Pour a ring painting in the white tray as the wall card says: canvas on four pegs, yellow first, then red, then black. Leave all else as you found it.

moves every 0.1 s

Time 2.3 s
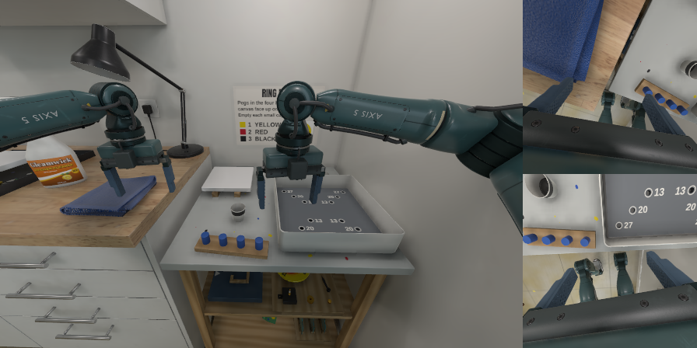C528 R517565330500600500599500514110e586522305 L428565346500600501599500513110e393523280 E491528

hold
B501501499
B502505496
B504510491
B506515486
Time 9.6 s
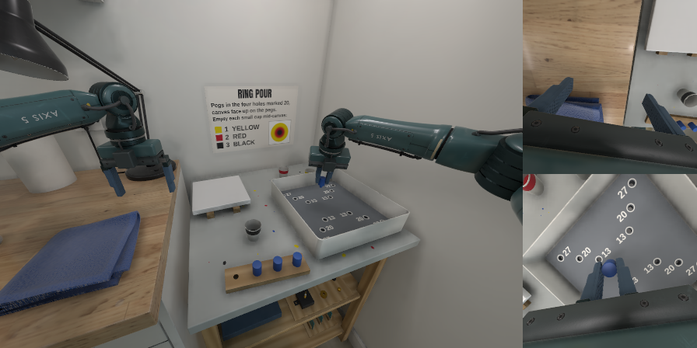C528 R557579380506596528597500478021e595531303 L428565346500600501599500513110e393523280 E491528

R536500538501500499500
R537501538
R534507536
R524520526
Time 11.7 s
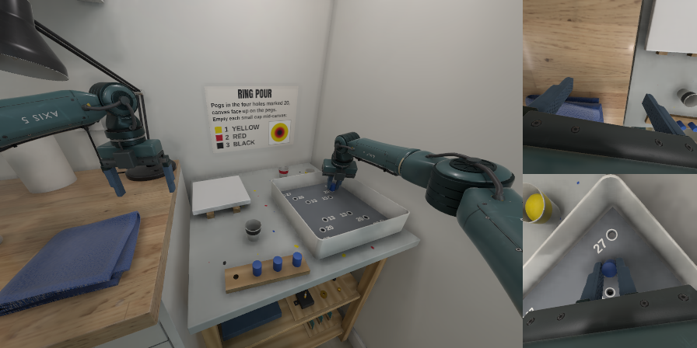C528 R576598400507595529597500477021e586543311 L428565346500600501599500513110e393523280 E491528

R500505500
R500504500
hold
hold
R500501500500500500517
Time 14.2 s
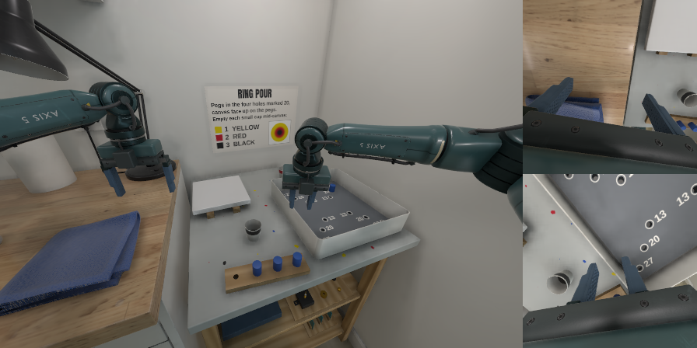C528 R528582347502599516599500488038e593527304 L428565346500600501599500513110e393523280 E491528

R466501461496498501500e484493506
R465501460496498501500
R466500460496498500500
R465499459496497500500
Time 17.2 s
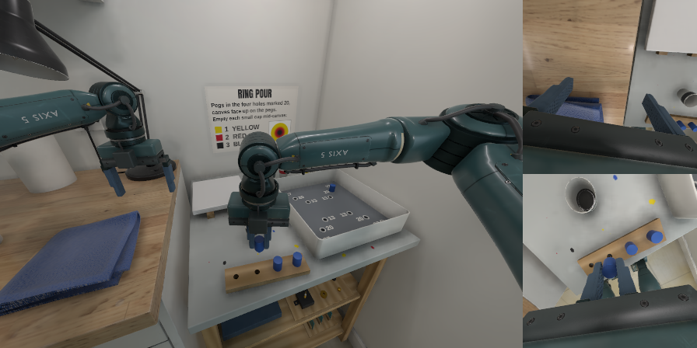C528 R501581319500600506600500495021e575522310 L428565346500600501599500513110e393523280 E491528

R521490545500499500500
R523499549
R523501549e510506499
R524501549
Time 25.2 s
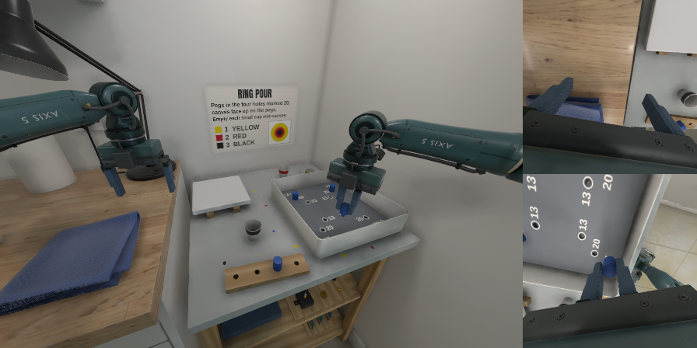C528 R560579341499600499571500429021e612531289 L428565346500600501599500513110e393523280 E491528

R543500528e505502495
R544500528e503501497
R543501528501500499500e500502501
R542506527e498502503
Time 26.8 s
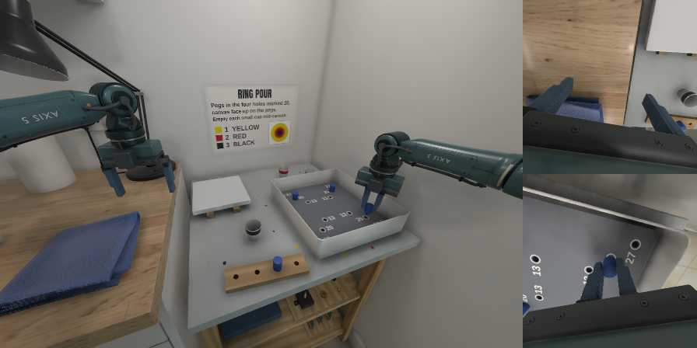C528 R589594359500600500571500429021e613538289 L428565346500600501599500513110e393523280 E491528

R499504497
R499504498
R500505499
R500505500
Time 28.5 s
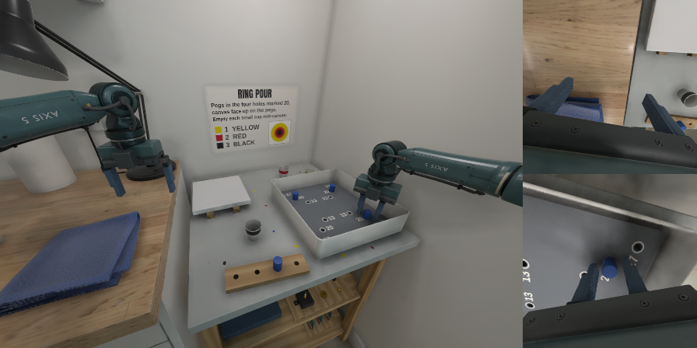C528 R588600358500600500570500429038e614540289 L428565346500600501599500513110e393523280 E491528

R500486500
R498473500
R493463497500498500500
R486462492499495500500
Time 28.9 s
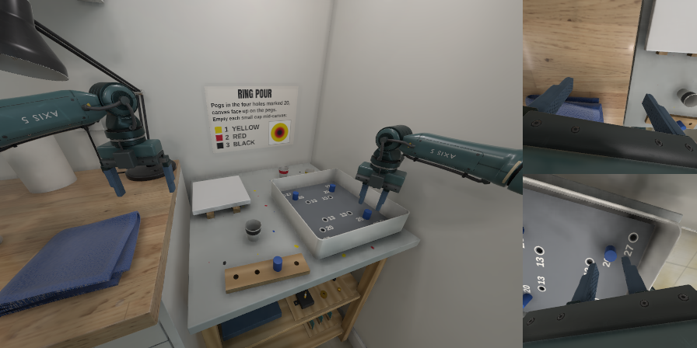C528 R586587357500600500572501431038e614537288 L428565346500600501599500513110e393523280 E491528

R473474484499491500500
R462488478500488500500e499492499
R457497476500486500500e498493500
R456500476500486500500e495495504
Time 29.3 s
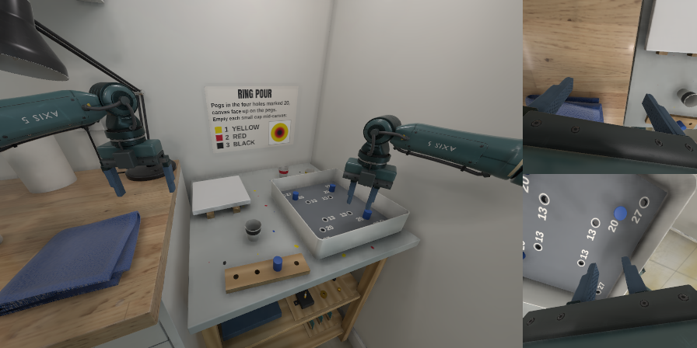C528 R570582348500600500584500445038e613533288 L428565346500600501599500513110e393523280 E491528

R456501475499486500500e493497507
R456500475499486500500e491494508
R456500475500485501500
R456500475500486501500
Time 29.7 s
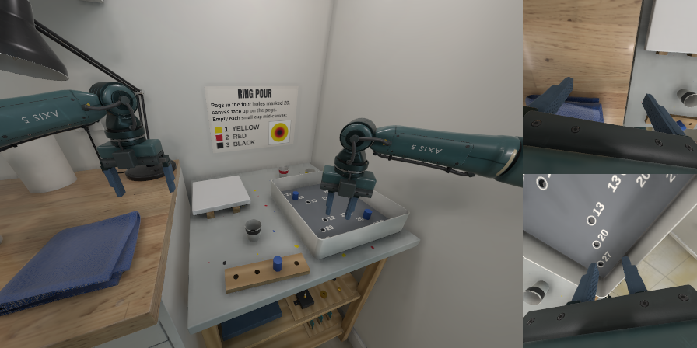C528 R550582338500600501594500465038e609531291 L428565346500600501599500513110e393523280 E491528

R456500475499486501500
R456500475499486500500
R456500475500486500500
R456500475500486501500e474490516
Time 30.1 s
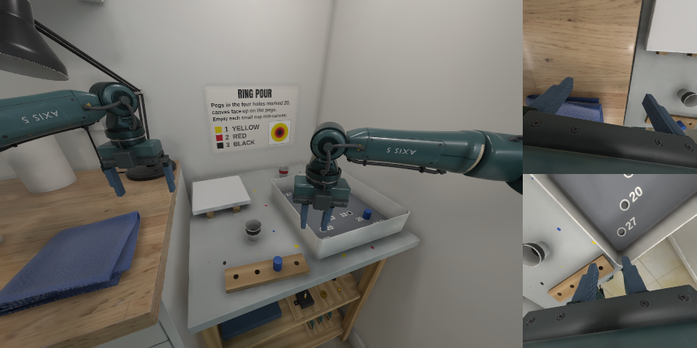C528 R531582327501600500599499485038e601529299 L428565346500600501599500513110e393523280 E491528

R455500474500485501500e471489516
R457500475500486501500e469491515
R464500479499488501500
R473499484499491500500
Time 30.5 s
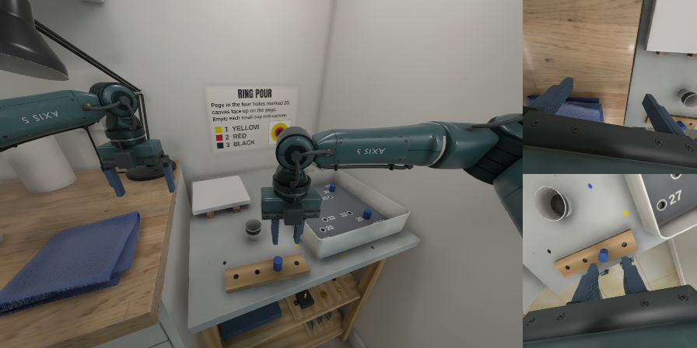C528 R514582318500600500600500505038e588525305 L428565346500600501599500513110e393523280 E491528

R485500492500495500500
hold
R500500500
hold
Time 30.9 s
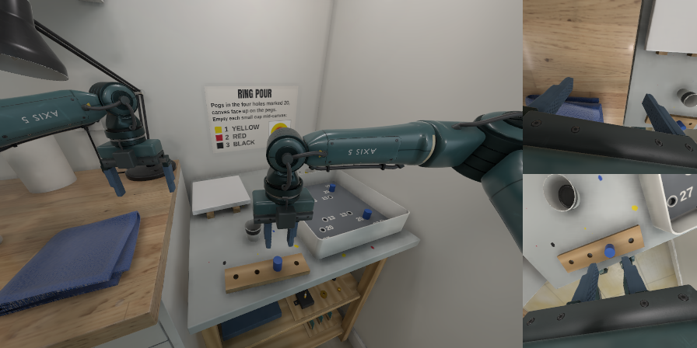C528 R511582317500600500600500508038e585524307 L428565346500600501599500513110e393523280 E491528

R500502500
R500512500
R500525500500500500494
R500535499
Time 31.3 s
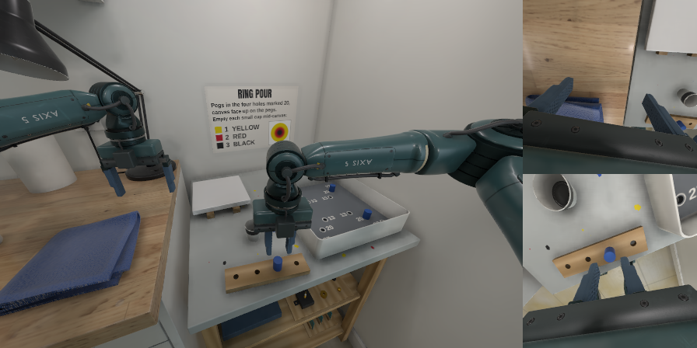C528 R511590317500600500600500508032e585527308 L428565346500600501599500513110e393523280 E491528

R500537499
R501529500
R500516500500500500478e499505502
R500507500e499501501
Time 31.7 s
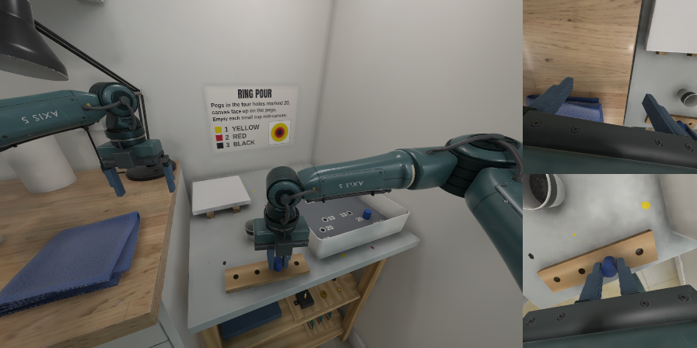C528 R511600317500600500600500508023e584533310 L428565346500600501599500513110e393523280 E491528

Re500499500
hold
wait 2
R500498500
R500492500
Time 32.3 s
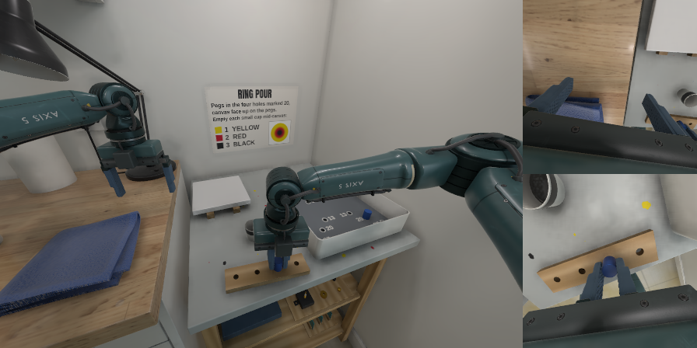C528 R511600317500600500600500508021e584532310 L428565346500600501599500513110e393523280 E491528

R500479500
R501467501
R504459504
R509459508
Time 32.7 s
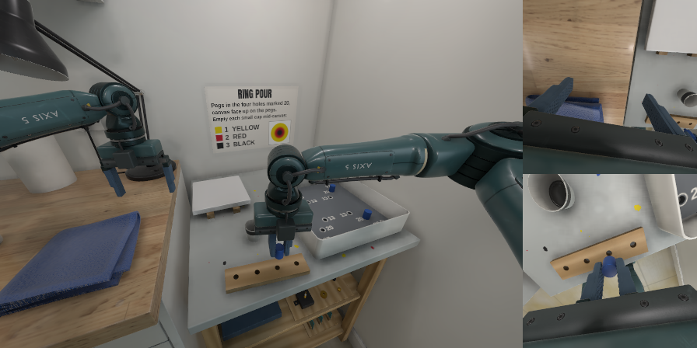C528 R512590317500600500600500508021e585527307 L428565346500600501599500513110e393523280 E491528

R520471517e517491489
R531485526e524500488
R537495531e525505488
R538499532
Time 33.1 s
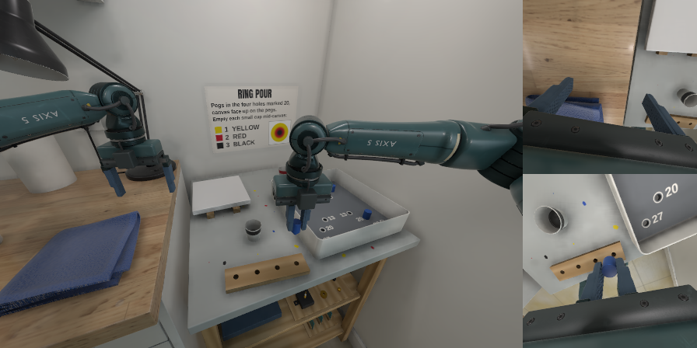C528 R524579327500600500600500508021e594526302 L428565346500600501599500513110e393523280 E491528

R538501531
R537502531
R538503531
R535507528
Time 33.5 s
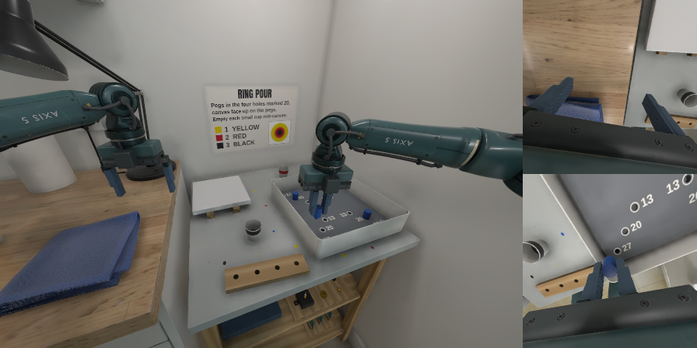C528 R541579340500600499600500508021e602530298 L428565346500600501599500513110e393523280 E491528

R525520520
R513531511e505510499
R505532505
R501525501
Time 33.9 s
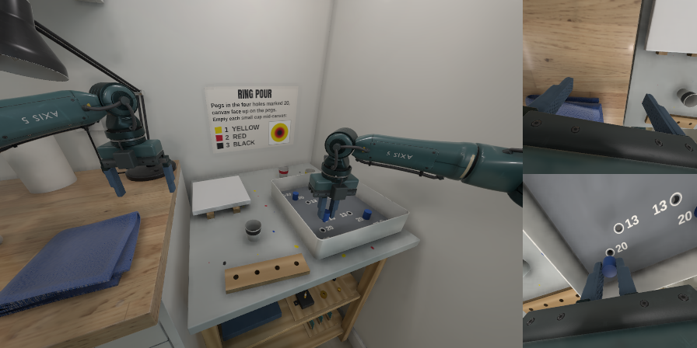C528 R548590346500600499600500508021e604535297 L428565346500600501599500513110e393523280 E491528

R500514499
R500504500
hold
hold
hold
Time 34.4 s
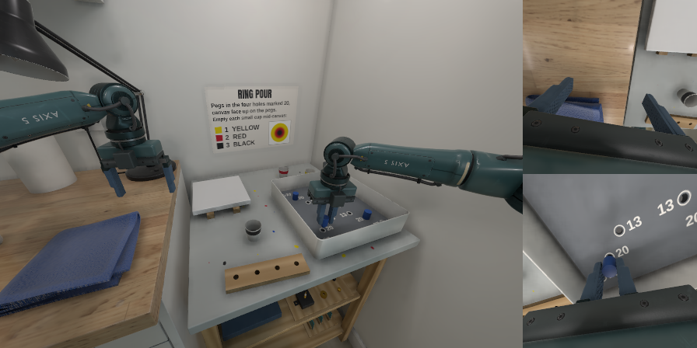C528 R548594346500600500600500508021e605536298 L428565346500600501599500513110e393523280 E491528

R499502499
R499504499
R500505499
R500505500
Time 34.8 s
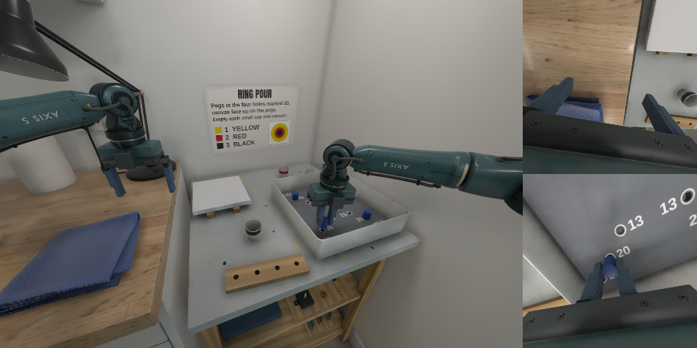C528 R548596345500600500600500508021e605537298 L428565346500600501599500513110e393523280 E491528

R500505500
R500505500
R500505499
R501505500
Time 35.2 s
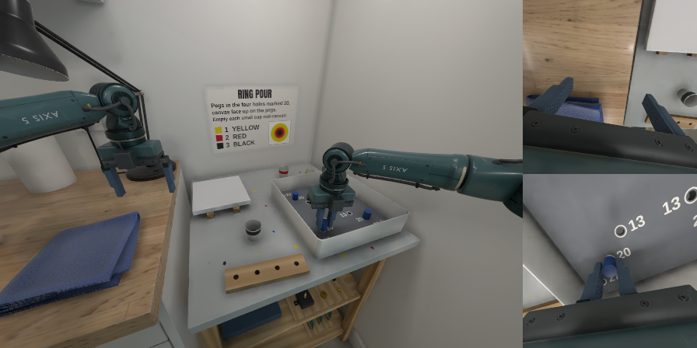C528 R548598345500600500600500508021e605538298 L428565346500600501599500513110e393523280 E491528

R500505500
R500505500
R500505500
R500504500
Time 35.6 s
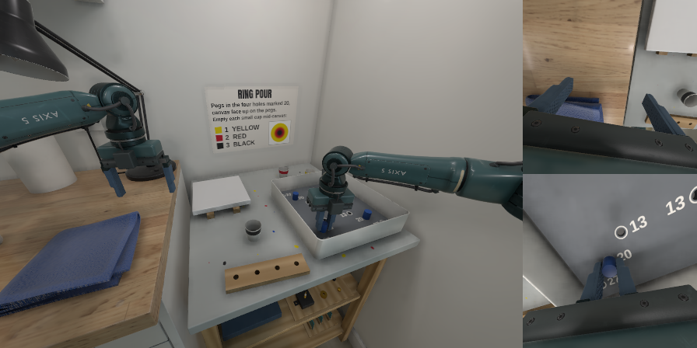C528 R548600346500600500600500508021e605539298 L428565346500600501599500513110e393523280 E491528

R500503500
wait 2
R500502500500500500517 L506500502500496500460
L512500504500492500460
R500501500 L516500506500487500460
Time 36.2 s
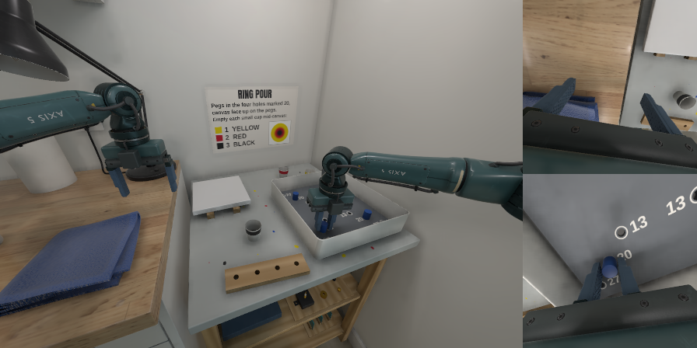C528 R548600346500600500600500508030e605539298 L431565346500600501598500519098e395523282 E491528

R500497500 L516500506500482500460
R500489500 L511500504500477500460
R500481500 L504500501500471500460
R500472500 L500500500500462500460
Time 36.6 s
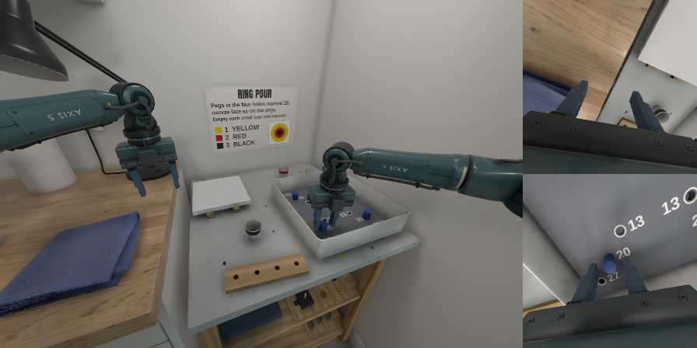C528 R548596345500600500600500508038e605537298 L436565348500600501586500551062e398522284 E491528

R500467500 L499500500500454500463
R500471500e498486498 L500500500500450500500e502492497
R499477500 L500500500500449500500
R500487500 L500500500500449500500
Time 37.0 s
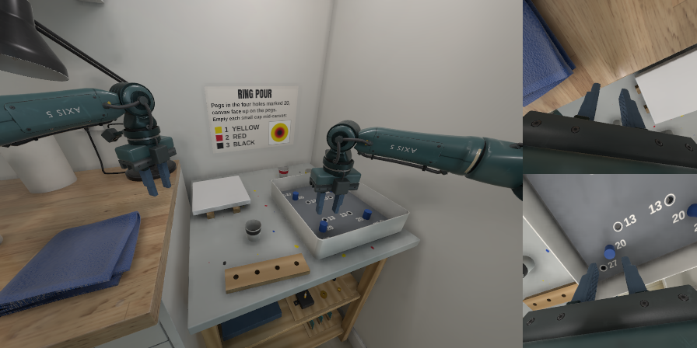C528 R548583345500600500600500508038e604532297 L435565348500600500530500595026e399519283 E491528

L500500500501449500500
L500500500501450500500
R500500500 L500500500500449500500e503492498
L500500500500449500500
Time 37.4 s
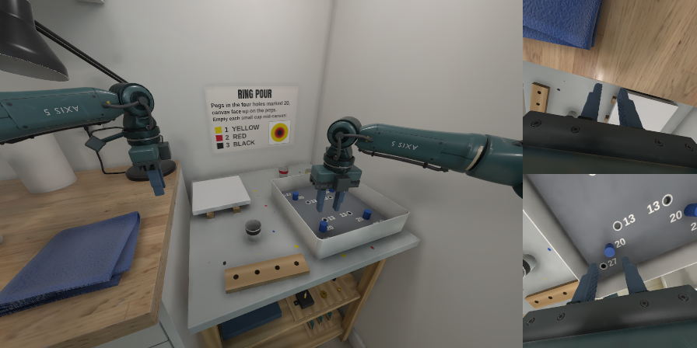C528 R548582345500600500600500508038e604532297 L435566348500600501455499589025e399517282 E491528

L500499500500450500500
L500500500500450500500
L500500500500449500500e504492497
L500500500500450500500
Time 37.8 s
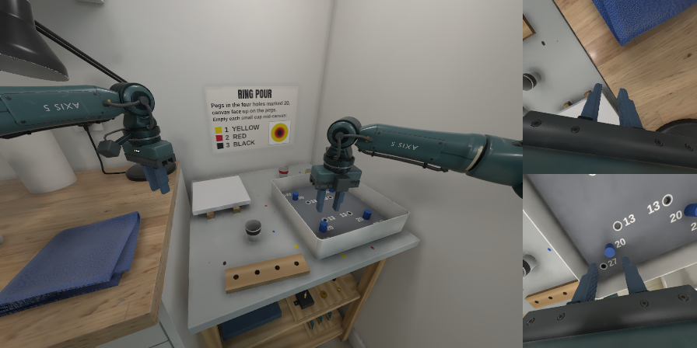C528 R548582345500600500600500508038e604532297 L435565348500600501406500533025e401514281 E491528

L500500500500449500500
L500500500500450500500
L500500500500450500500e505491497
L500500500500449500500
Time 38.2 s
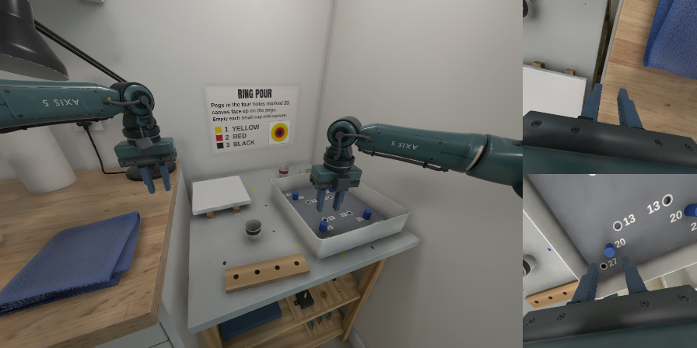C528 R548582345500600500600500508038e604532297 L435565348500600501409500459025e403510280 E491528

L500500500500449500500
L500500500500450500500e501498499
L500500500500449500500
L500500500500449500500e500500500
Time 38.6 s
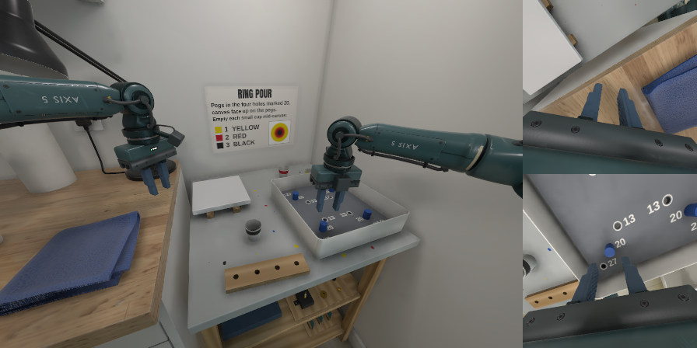C528 R548582345500600500600500508038e604532297 L435565348500600501463501407025e404508280 E491528

L500500500500451500500
L500500500500457500500
L500500500500467500500
L500500500500482500500
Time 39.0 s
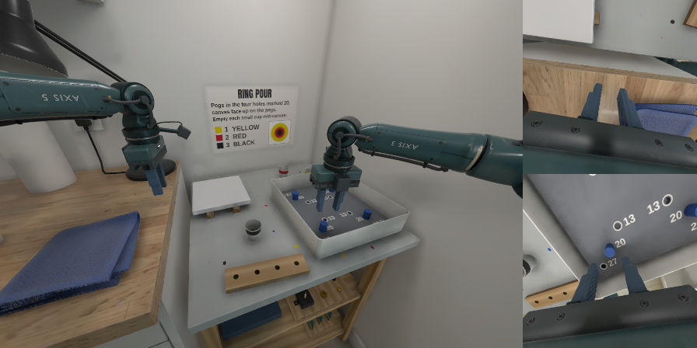C528 R548582345500600500600500508038e604532297 L435565348500600501520501402025e405507279 E491528

L500500500500494500500
hold
hold
R500498500 L500498500
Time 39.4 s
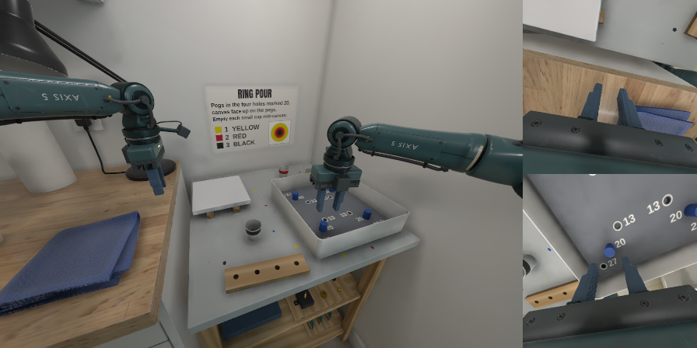C528 R548582345500600500600500508038e604532297 L435565348500600501530501405025e405507279 E491528

R500493500e500492500 L500493500e498496501
R499485500e500484500 L500485500e498487501
R499478500e500479500 L500479499e499480500
R500474500e499478500 L500474500e501478500
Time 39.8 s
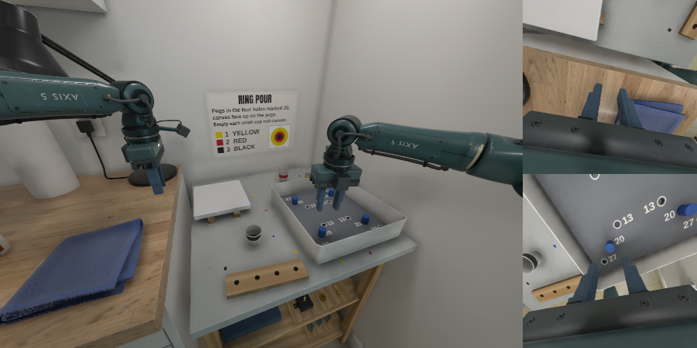C528 R548581345500600500600500508038e604532297 L435564348500600501530501405025e404508279 E491528

R500476500e500479500 L500476500e501479500
R500480500e500480500 L500480500e500480500
R500481500e500480500 L500481500e500481500
R500481500e500481500 L500481500e500481500
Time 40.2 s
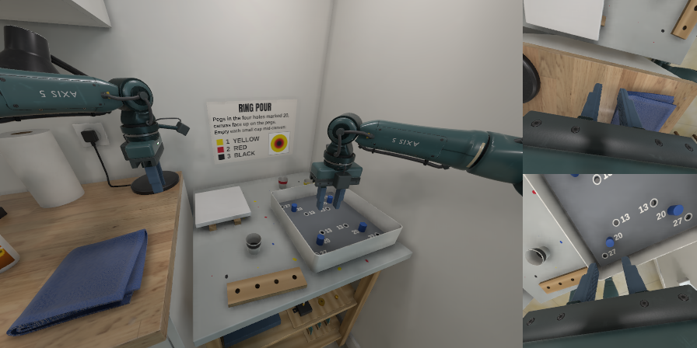C528 R548580345500600500600500508038e604532297 L435563348500600501530501405025e405508279 E491528

R500481500e500481500 L500481500e500481500
R500483500e500482500 L500483500e500481500
R500483500e500481500 L500483500e500481501
R500487500e501482500 L500486500e499482501
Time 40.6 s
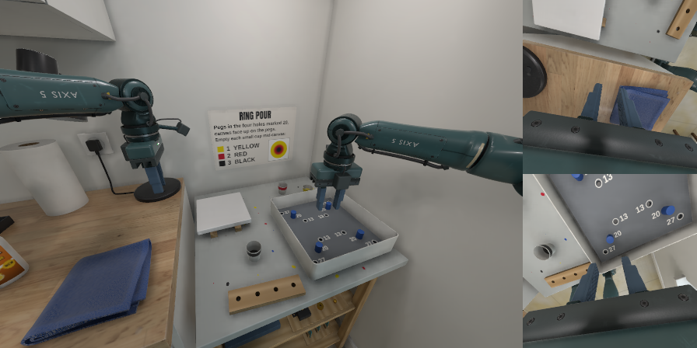C528 R548581345500600500600500508038e604532297 L436564348500600501530501405025e405508279 E491528

R501494500 L500494500e499490501
hold
R500500500
hold
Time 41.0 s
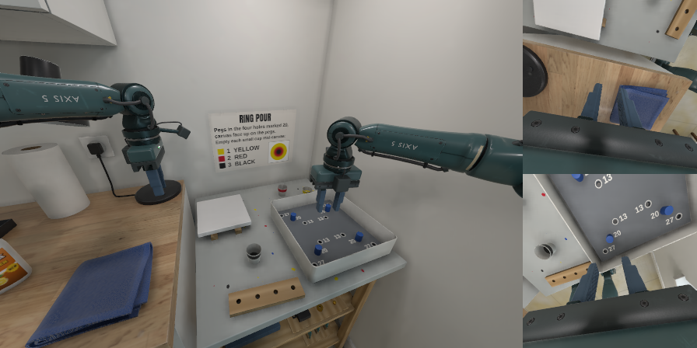C528 R548582345500600500600500508038e604532297 L435565348500600501530501405025e404507279 E491528

hold
hold
R498500500500501501500
R493502499500502503500
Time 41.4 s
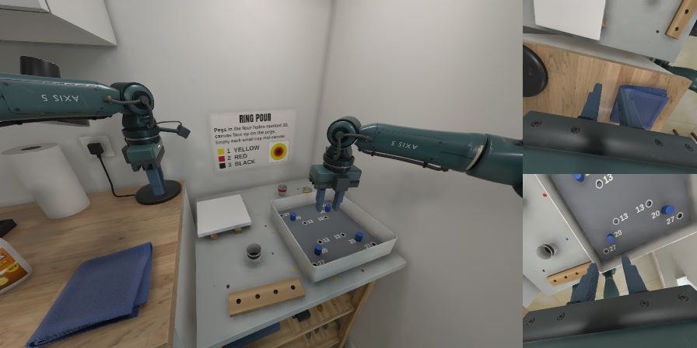C528 R547582345499600500600501507038e604532297 L435565348500600501530501405025e404507279 E491528

R486504497499504506500
R478505495498507509500
R469505493496510512500
R461505491494513516500
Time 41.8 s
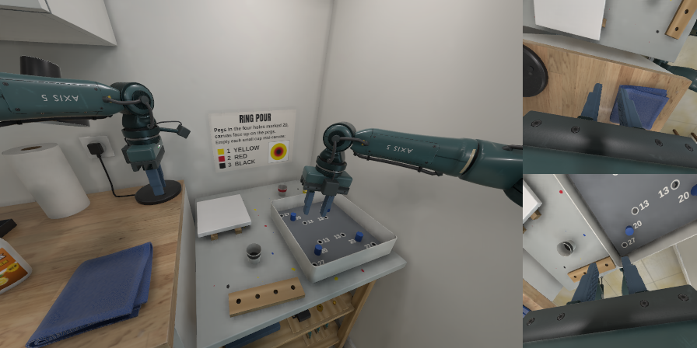C528 R536585343483599497598516494038e603534298 L435565348500600501530501405025e404507279 E491528

R455503489492516519500e497507504
R450500486489520521500e498506503
R446496484485523523500
R443491483480525525500
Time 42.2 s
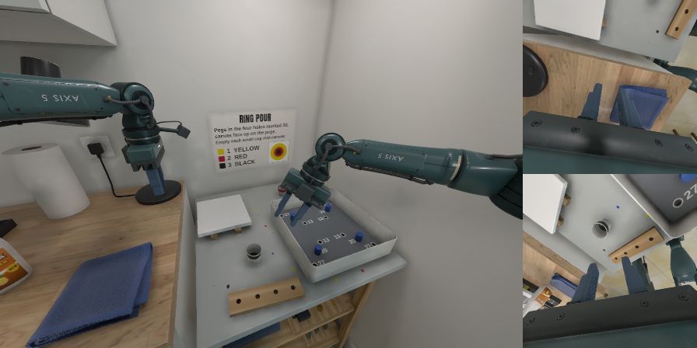C528 R514584338451587490582542460038e602538300 L435565348500600501530501405025e404507279 E491528

R443484484475527526500
R443477485469529526500
R447472488464530526500
R452468492459531526500
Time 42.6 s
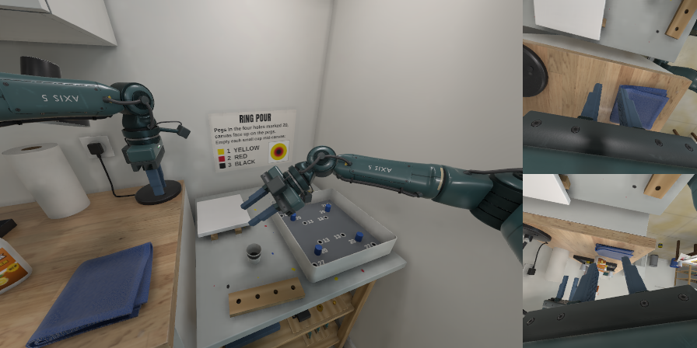C528 R490574332417553486536534413038e600545302 L435565348500600501530501405025e404507279 E491528

R459466499454531525500
R466465506449529524500
R474468512445528523500
R482473519443526523500
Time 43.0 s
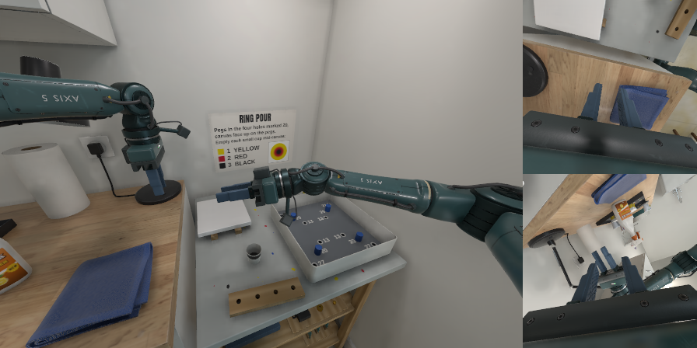C528 R476559336401513502493464407038e598552304 L435565348500600501530501405025e404507279 E491528

R490480525442524522500
R496490529441523522500
R501499529443522521500
R506508528443520520500e498523497
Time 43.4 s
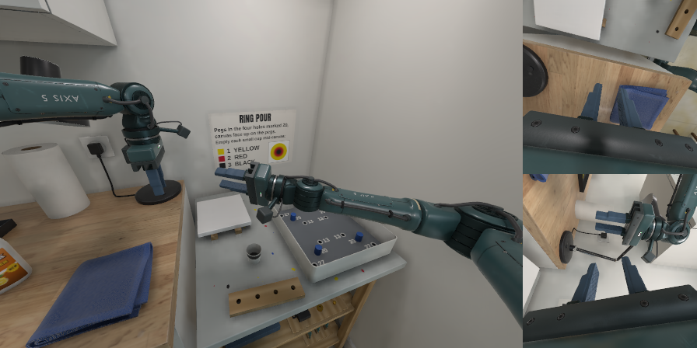C528 R475556348406495534496404473038e597562304 L435565348500600501530501405025e404507279 E491528

R509516526447519519500e498519497
R511523523450518518500e497518497
R512528518453517517500e496517497
R512530512458516515500e497514497
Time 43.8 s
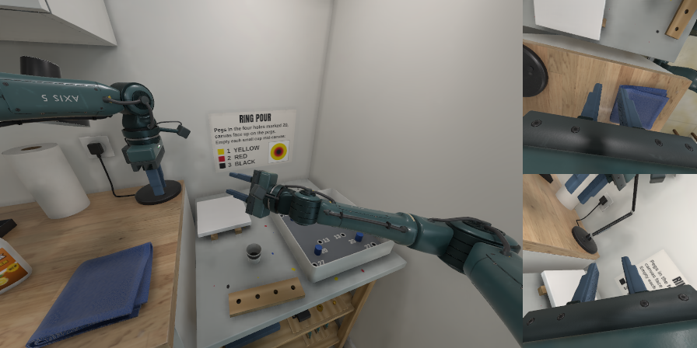C528 R480567357419504558525413542038e596570302 L435565348500600501530501405025e404507279 E491528

R512530508462516513500
R511529504467514511500
R510528502472512509500
R508522500478510507500e499506498
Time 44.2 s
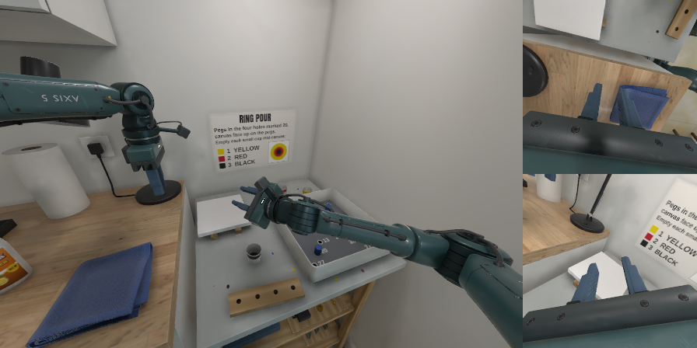C528 R485579359430522568549446568038e595576301 L435565348500600501530501405025e404507279 E491528

R506518498482508505500
R504512498488505503500
R502507499494503501500
R501503500
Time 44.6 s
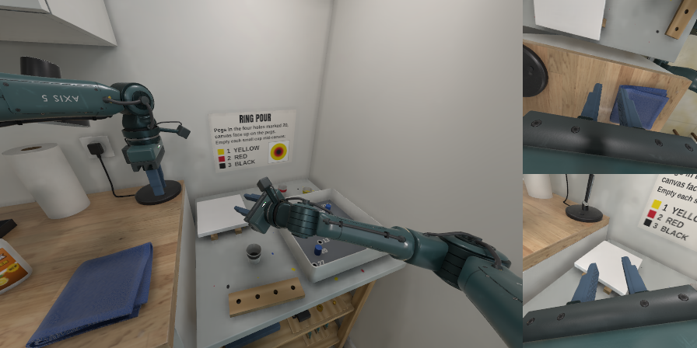C528 R486584358433529568556459572038e594577300 L435565348500600501530501405025e404507279 E491528

hold
R500500500500500500500
hold
B500499500
B503495499
B508488498
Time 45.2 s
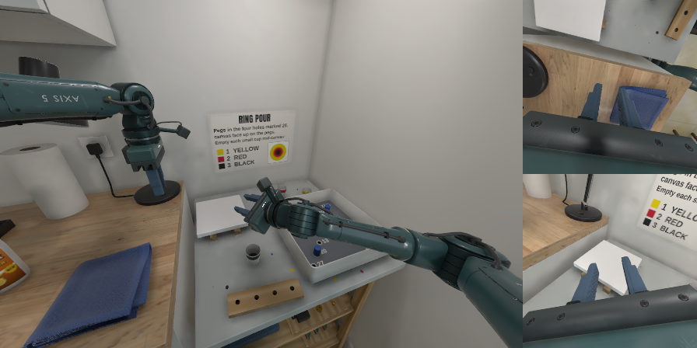C528 R486584358433529569556459572038e594578300 L436565348500600501530501405025e404507279 E491528

B513480497
B516474496
B517471495
B517472495
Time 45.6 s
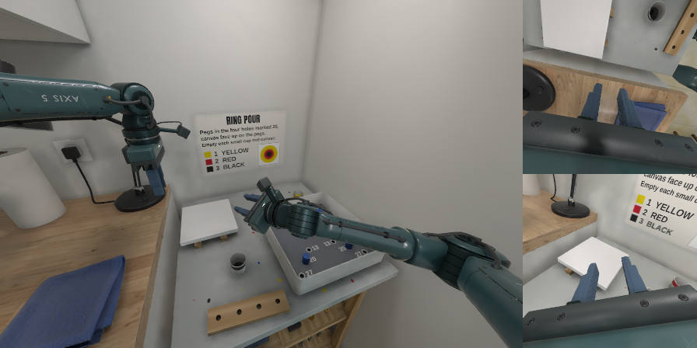C528 R486584358433529569556459572038e592578299 L435565348500600501530501405025e403507278 E491528

B515476496
B510483497
B505491498
hold
